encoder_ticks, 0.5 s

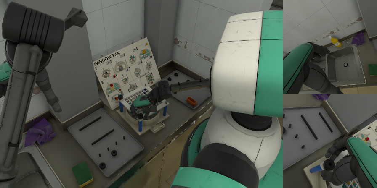R joints -3 58 -23 120 29 -53 35, 402 -253 910, 0 1 -100, 99 16 0, 30, tips 14 24 125, 23 68 125, 7 68 125, -10 43 59, -22 41 53. L joints 95 44 -46 110 73 -115 53, 423 172 1387, 0 0 -100, -100 0 0, 96, tips 15 12 123, 21 -106 124, 4 -106 125, -13 -107 122, -28 -104 102. Torso joints 393. Base. Camera 59 357 1719, 35 -64 -69, -87 -49 1
2009,2712,1785,3410,2377,1448,2451,30,14,24,125,23,68,125,7,68,125,-10,43,59,-22,41,53,3127,2554,1525,3300,2884,739,2651,96,15,12,123,21,-106,124,4,-106,125,-13,-107,122,-28,-104,102,393,0,0,2048

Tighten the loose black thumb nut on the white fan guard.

2219,2794,1632,3229,3040,1514,1540,29,15,25,125,23,69,125,7,69,125,-10,41,65,-21,39,59,3126,2555,1525,3301,2884,740,2651,96,15,12,123,21,-106,124,4,-106,125,-13,-107,122,-28,-104,102,394,0,0,2048
